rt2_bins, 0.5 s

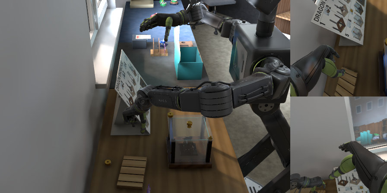R 455 -92 1277, 50 72 -47, 86 -36 35, 96, tips 15 -12 123, 21 106 124, 4 106 125, -13 107 122, -28 104 102. L 532 148 956, -3 9 -100, -61 78 9, 30, tips 15 -15 124, 15 -77 125, 6 -44 74, -10 -41 66, -21 -39 60. Camera 480 1144 1754, 1 -84 -54, -100 0 -2

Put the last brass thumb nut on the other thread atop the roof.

0 128 128 128 128 128 128 0 128 128 128 128 128 128 128 128 128 128 128 128 128 128 128 197 154 77 115 124 188 188 128 127 128 128 128 128 128 128 128 128 129 128 128 128 128
